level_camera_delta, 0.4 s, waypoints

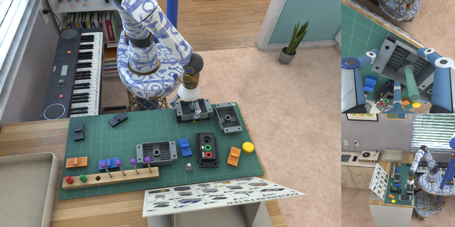R 86 811 626, 0 100 0, 99 0 12, 92, tips 0 -53 147, 49 27 147, -48 24 146. Base. Camera 873, 2 81 59, 100 -2 0

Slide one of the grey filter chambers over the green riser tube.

R500501498500500500524t500485498i510506499m490506499 B500500500
